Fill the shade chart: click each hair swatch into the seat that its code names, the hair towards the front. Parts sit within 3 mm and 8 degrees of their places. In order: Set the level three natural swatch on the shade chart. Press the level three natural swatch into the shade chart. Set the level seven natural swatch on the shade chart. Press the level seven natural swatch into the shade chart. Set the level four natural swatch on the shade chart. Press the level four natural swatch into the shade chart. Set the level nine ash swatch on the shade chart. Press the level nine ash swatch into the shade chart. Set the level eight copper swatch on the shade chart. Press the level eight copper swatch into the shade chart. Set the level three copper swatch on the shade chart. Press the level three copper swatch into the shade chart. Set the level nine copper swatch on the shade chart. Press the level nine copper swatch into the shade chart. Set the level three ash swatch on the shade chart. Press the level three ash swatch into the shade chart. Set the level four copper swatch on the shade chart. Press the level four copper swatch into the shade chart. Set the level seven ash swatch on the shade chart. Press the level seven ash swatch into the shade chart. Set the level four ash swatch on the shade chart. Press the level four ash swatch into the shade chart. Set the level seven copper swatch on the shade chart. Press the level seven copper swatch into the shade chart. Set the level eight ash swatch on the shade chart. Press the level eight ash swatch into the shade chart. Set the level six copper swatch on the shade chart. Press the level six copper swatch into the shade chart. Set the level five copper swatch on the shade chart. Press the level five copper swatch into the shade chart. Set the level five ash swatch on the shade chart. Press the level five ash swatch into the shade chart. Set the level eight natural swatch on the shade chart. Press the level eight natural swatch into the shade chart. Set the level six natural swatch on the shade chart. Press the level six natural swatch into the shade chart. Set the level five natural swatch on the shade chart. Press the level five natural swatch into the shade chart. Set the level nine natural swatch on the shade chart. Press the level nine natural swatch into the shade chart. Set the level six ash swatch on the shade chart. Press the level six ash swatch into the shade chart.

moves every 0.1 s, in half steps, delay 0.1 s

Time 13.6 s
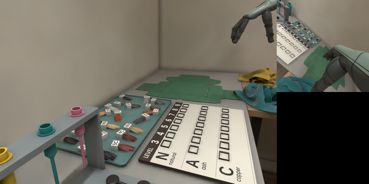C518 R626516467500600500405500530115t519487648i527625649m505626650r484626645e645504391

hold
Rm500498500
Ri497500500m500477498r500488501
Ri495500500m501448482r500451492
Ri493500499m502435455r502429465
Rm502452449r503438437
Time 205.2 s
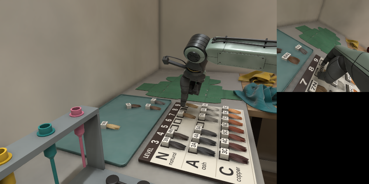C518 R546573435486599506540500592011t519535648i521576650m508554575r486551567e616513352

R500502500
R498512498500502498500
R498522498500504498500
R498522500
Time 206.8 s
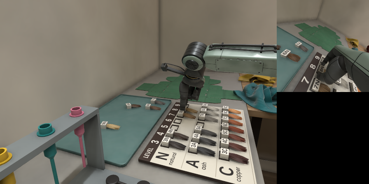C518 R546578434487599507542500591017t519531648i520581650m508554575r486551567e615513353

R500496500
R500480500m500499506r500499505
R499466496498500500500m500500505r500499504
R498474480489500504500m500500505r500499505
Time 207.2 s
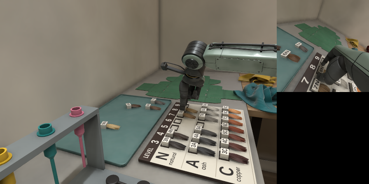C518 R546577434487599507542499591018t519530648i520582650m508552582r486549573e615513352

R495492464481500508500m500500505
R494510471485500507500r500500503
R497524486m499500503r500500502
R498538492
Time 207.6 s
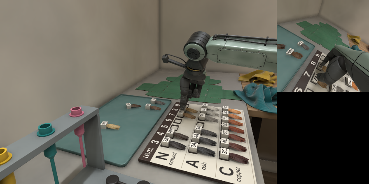C518 R544574428482598497542510590018t519530648i520582650m508552588r487548578e616513352

R499556486i500501500
R497556484
Ri499502502
hold
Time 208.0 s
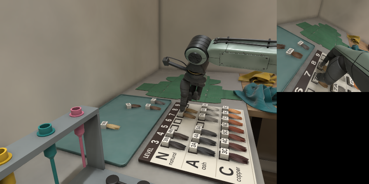C518 R544575429482598502542506590018t519530648i520581648m508552589r487548579e616513352

Ri499502503
R498548488i499503503
R501522496i499503503
R500494502t500497500i499506503
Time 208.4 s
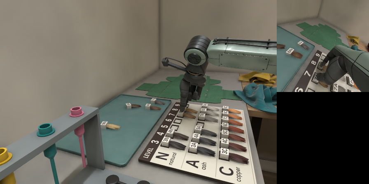C518 R544575428483598503543505590018t519530648i520582649m508552589r487548579e616513351

R492478510493496504500
R479470517499494504500i499505500
R456476525503492505500i500499498
R434488536508490509500
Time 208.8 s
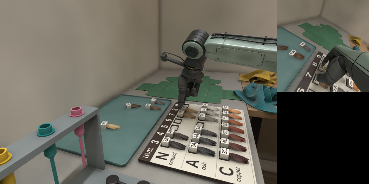C518 R542571430482598499540509591023t519527648i519587652m508552589r487548579e615514352

R417498544510490508500
R412506547512490508500
R416510546510490508500
R429514539510490508500
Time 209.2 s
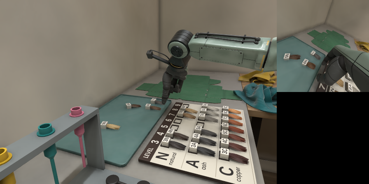C518 R525570439476597504532504595022t519527648i520585650m508552590r487548579e604512359

R451520529508492507500
R471526516505494505500
R487520507
hold
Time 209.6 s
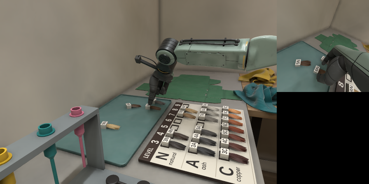C518 R513574446472596507526501597022t519527648i520585650m508552590r487548579e596510365

hold
R502500500
R498502502
R491508508502500502500
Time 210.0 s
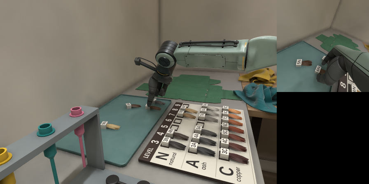C518 R512575446472596507526501597022t519527648i520585650m508552590r487548579e596510365

R486512513
R489520508
R495524505t500501500i500499500
R498518500t500504500i500495500
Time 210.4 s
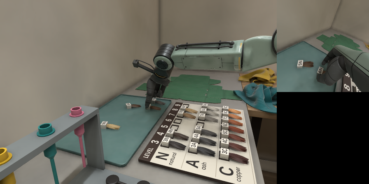C518 R510578448471595508526500597022t519527648i520585650m508552590r487548579e594509367

R500508500t501508500i501492500
Rt500510500i501489500
Rt501500500i500499500
Rt500504499i500495499m500500499r500500499
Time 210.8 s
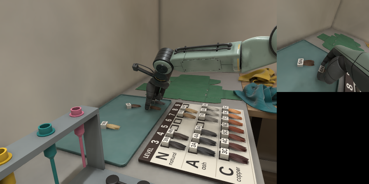C518 R510581449471595508526500597013t520534649i521579650m508552589r487548579e593508367

Rt501511497i501489496m501500496r500500496
R502496500t501516496i502485495
R502478500i502486496m500500496r500500496
R503458495t501516496i502486496m500500496r500500497
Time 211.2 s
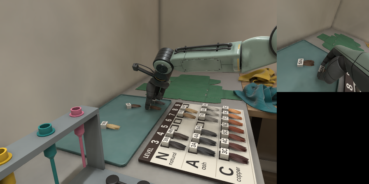C518 R510580449471595508526500597011t520534648i521576649m508552586r487548576e593509367

R514444479500504500500m500500496r500500497
R528442457500508500500m500500496r500501497
R545460431500510500500t502515496m500500496r500501497
R558484414500510500500
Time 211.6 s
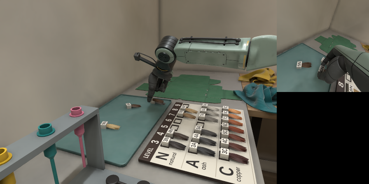C518 R513569444471595509529500596010t519535648i521577649m508552582r487549573e598510363

R562500407500508500500m500500496r500501497
R562504407498508500500
R559510412498510500500
R553516421500510498500m500502499r500501498
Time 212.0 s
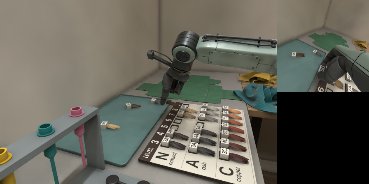C518 R526567425471595511536500593011t519535648i521577649m508552577r486550569e614513352

R539526441498506498500
R523530464498504500500
R513522483
hold
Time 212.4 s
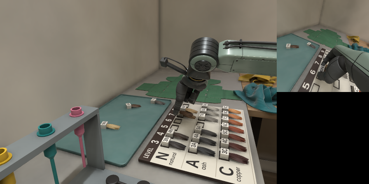C518 R535572412472595513541500591011t519535648i521577649m508554576r486551567e624513348

hold
hold
R498512498500500498500
R497524496
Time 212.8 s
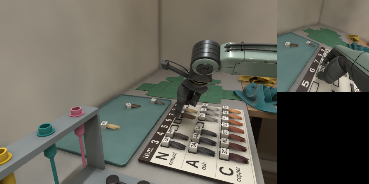C518 R536573411472595513541500591011t519535648i521577649m508554576r486551567e625513348

R497524496
R498518498
R500518500
R502516500t502511497i502489497r500501500
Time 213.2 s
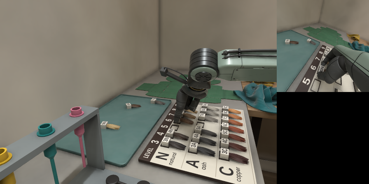C518 R535578410473595513541500591011t519535648i521577649m508554576r486551567e624513348

R500506500t501504499i501496499r500501500
R500500500t500499500i500501500r500499500
Rt499499500r500499500
Rt500499500
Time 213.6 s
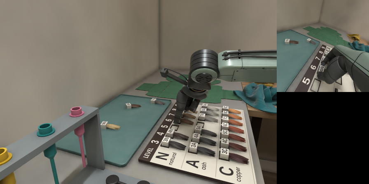C518 R535578410473595513541500591013t520534648i521578650m508554576r486551567e623513348

Rt500499500i500501500
Rt500497500i500502500
Rt500496500i500503500
Rt500497500
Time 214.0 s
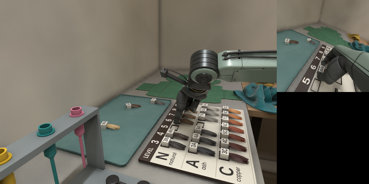C518 R535578410473595512541500591016t520532648i521580650m508554576r486551567e623513348

Ri499501500m500499506r500499505
R500496500i499501500m500500507r500497507
R500480500m500500507r500497508
R501466496498500500500i500501500m499499509r500499509
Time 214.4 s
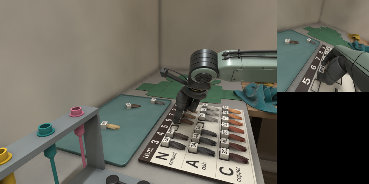C518 R535578410473595512541500591019t520530648i520582650m508554582r487548573e623513348

R498472480489500504500t500503500i500497500m499499506r500501505
R495490464479500508500t500500501i500499500m500499505r500501504
R496510472485500507500t500504499i500496499m500500501r500501500
R499524486t500499500i500501500m500500501r500500501
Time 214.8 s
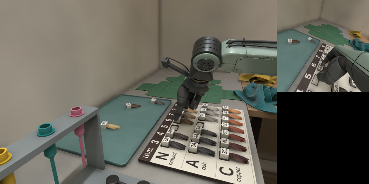C518 R534573405469595504541510591017t520531649i520581650m508552589r487549579e625513348

R498538490t500499500
R500552488
R500552488i499507503
Ri498508503
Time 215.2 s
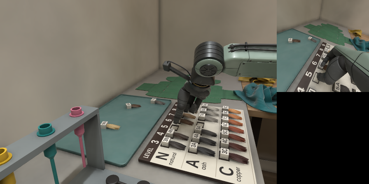C518 R534575404467594506541508591015t519530648i522577647m508552589r487549580e625513348

R498550490i497508504
Ri497510504
R498544490489498498500i496511504
R500520498i496513504
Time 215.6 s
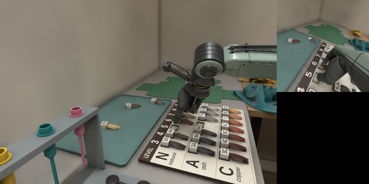C518 R534575404468594508541507591015t519530649i521577648m508552589r487549580e626513348

R501492506489496498500t500497500i496516504
R493478518494492499500i496517503
R481470528498486500500i497513501
R463474547500480500500i500497499
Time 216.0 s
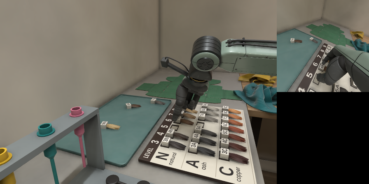C518 R532572406469595503537510593026t519528649i518593652m508552589r487549580e625514348

R444488563502474500500i501492498
R430496576504470499500i501491498
R427500581506468499500
R427500581506468501500
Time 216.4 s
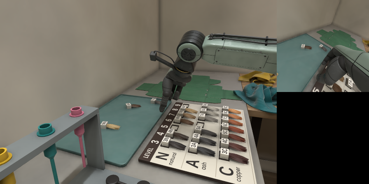C518 R520570420470595497517508598023t519527649i519586650m508552589r487549580e615513352

R429500580506468501500i500499500
R429502580506468501500
R429504578507468503500
R430508576507470503500
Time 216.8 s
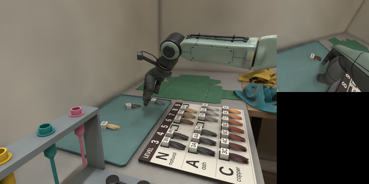C518 R504570438471595493492504600023t519527649i520586650m508552589r487549580e600511362

R437514568506474501500
R453520551506478501500
R472524532505486503500
R486516513502494502500
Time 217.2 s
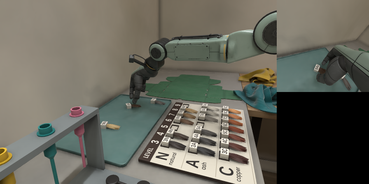C518 R492574451472596491474501596023t519527649i520586650m508552589r487549580e588505374

hold
hold
R502502498500500502500
hold
